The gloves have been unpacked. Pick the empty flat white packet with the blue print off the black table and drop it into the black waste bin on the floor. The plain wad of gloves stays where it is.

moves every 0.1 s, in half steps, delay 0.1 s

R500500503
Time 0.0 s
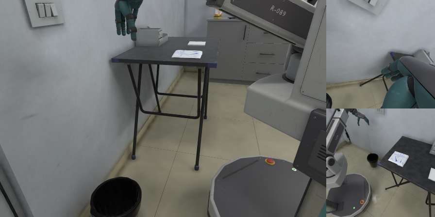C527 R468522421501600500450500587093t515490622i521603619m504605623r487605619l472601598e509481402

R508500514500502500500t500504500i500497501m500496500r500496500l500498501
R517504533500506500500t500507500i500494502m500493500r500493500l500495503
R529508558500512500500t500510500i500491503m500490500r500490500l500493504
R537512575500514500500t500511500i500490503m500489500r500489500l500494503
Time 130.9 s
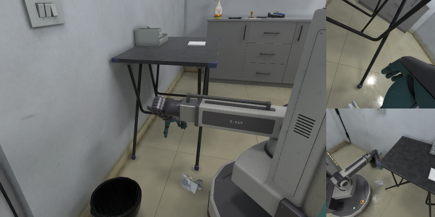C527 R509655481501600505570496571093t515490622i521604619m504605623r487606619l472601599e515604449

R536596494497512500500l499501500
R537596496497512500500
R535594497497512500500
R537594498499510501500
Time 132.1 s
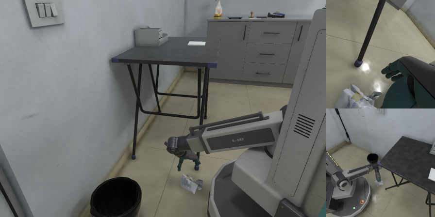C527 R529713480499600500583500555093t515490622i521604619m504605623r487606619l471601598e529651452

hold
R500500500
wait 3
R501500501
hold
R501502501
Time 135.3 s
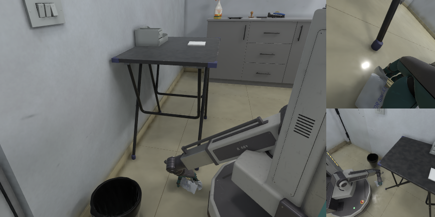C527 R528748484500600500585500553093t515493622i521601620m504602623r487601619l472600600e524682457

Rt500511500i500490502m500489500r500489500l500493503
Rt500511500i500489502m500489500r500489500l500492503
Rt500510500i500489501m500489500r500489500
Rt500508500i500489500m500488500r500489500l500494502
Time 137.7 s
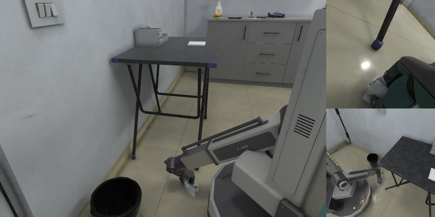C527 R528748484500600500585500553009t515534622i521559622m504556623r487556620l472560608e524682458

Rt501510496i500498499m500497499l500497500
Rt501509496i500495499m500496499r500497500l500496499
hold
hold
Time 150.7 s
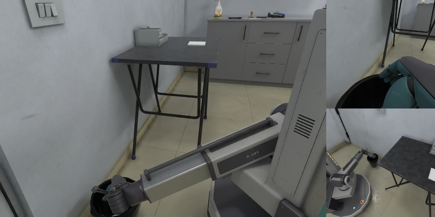C527 R434687416447580529526483595074t515503622i521592622m504592623r488593619l472593603e479645381

R507428499
R511416498
R517404495
R524398494
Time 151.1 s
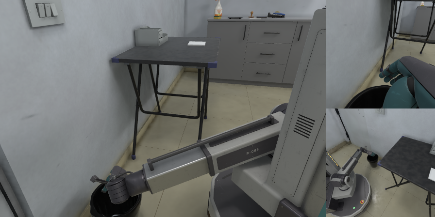C527 R437669415447580529526483595074t515503622i521592622m504592623r488593619l472593603e483629380

R530398494
R536402494
R536414494
R533428494
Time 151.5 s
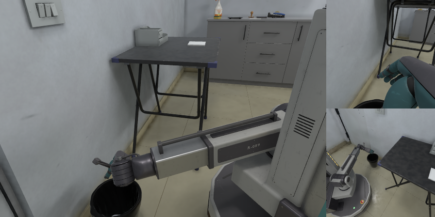C527 R443648414447580529526483595074t515503622i521592622m504592623r488593619l472593603e490612379

R527446494
R520464495
R510482499
R504494502
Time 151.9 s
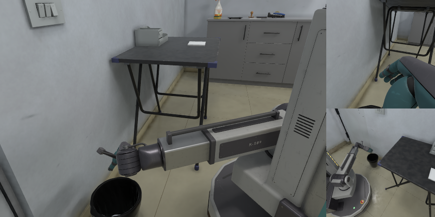C527 R448640413447580529526483595074t515503622i521592622m504592623r488593619l472593603e494605378

hold
hold
hold
hold
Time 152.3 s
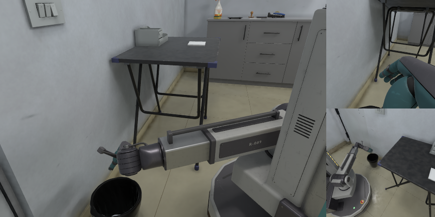C527 R448640413447580529526483595074t515503622i521592622m504592623r488593619l472593603e494605378

hold
hold
hold
hold
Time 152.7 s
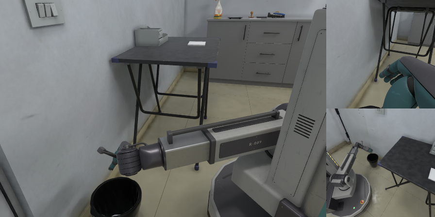C527 R448640413447580529526483595074t515503622i521592622m504592623r488593619l472593603e494605378

done
